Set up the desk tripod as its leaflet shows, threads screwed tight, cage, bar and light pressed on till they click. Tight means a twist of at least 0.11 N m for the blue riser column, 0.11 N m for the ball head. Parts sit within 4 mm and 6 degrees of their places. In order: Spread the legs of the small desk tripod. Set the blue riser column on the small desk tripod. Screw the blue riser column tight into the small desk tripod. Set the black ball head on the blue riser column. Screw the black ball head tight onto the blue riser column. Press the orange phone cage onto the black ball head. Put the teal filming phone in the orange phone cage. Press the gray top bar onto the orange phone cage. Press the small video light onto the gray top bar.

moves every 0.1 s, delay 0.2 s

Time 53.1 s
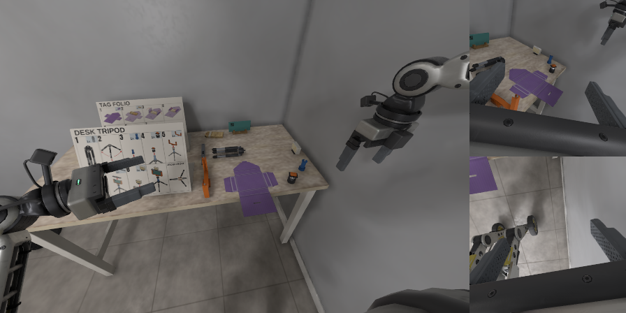C541 R585575327500600500597500525110e612490267 L448569314580513559560493420110e414599221 E486541

hold
B501500504
B502500513
B503500526
R499500501 L499500500 B505500539
B507500550
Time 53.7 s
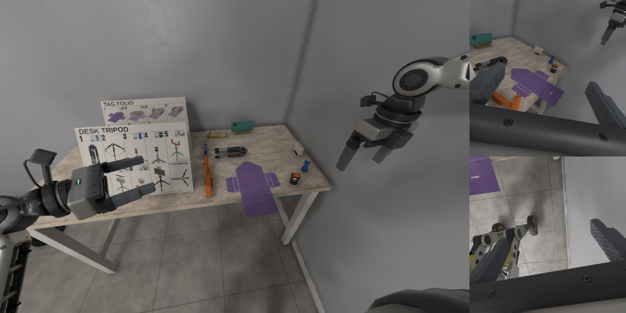C541 R584575327500600500597500525110e613490265 L448569314580513559560493420110e414599222 E486541

R499500501 B509501559
L499501500 B510501567
R499500500 B510501572
B510500575
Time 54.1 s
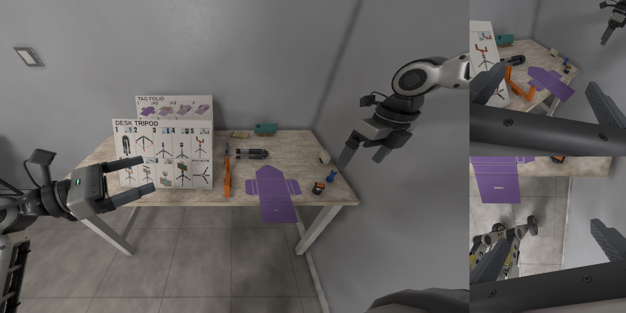C541 R584575327500600500597500525110e612490267 L448569314580513559560493420110e414599221 E486541

B510500575
B510501573
B509501568
B508501561
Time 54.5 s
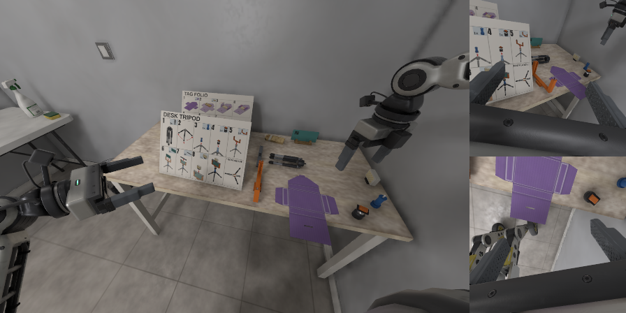C541 R584575327500600500597500525110e613490264 L448569314580513559560493420110e414599222 E486541

B507500552
B506500542
B505500530
R501500499 L501499500 B503500517
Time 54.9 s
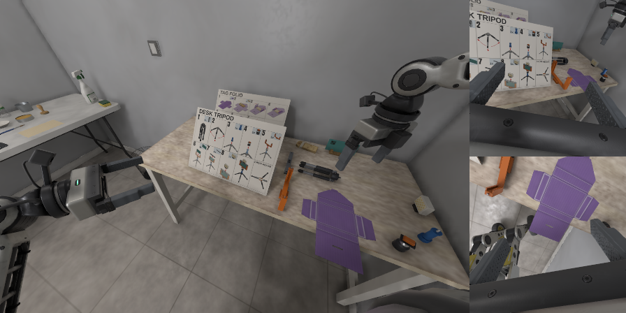C541 R584575327500600500597500525110e612490266 L448569314580513559560493420110e414599221 E486541

hold
R501500499 L502499500
L501500500
hold
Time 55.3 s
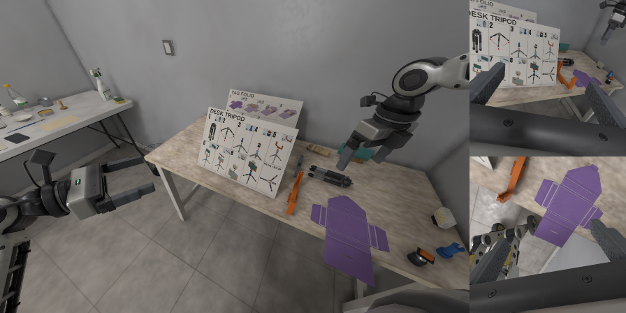C541 R584575327500600500597500525110e612490267 L448569314580513559560493420110e414599221 E486541

hold
hold
R511502496500497499460
R523505491501494497460
R536508489502491496460
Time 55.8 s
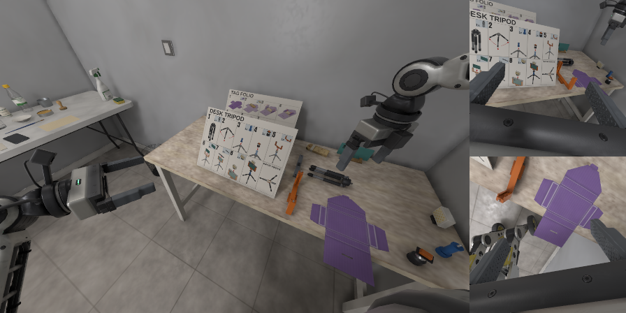C541 R588575326501600500596499528092e613491266 L448569314580513559560493420110e414599221 E486541

R545512489502489495463e507503480
R548516493502487494500e505503485
R546518498502486493500e505505491
R538519505503485493500e506509499
